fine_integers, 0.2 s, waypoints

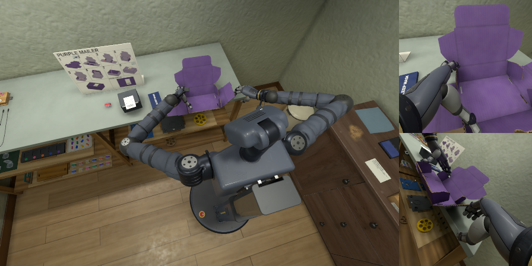R 504 -202 869, 34 28 -90, 70 57 43, 44, tips 15 17 124, 20 76 125, 4 76 125, -12 77 121, -27 79 109. L 583 113 866, 0 -58 -82, -100 -5 4, 96, tips 16 37 106, 21 -130 107, 4 -130 107, -13 -131 105, -31 -125 83. Base. Camera -113 254 1810, 42 -14 -90, -27 -96 2
50420,-20177,86908,12348,26123,5976,4407,1461,1696,12412,2042,7617,12544,440,7590,12494,-1239,7707,12146,-2736,7856,10909,58293,11274,86574,19210,-18037,5740,9600,1561,3653,10579,2077,-13008,10736,366,-13039,10743,-1285,-13072,10466,-3086,-12523,8312,0,0,0

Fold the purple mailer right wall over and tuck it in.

50395,-20075,86921,12342,26118,5976,4421,1466,1705,12412,2089,7608,12557,439,7596,12490,-1242,7708,12142,-2735,7938,10921,58159,11406,85658,19316,-18090,5914,9600,1551,3674,10558,2070,-13011,10731,369,-13007,10763,-1279,-13088,10456,-3120,-12547,8282,-1,0,2
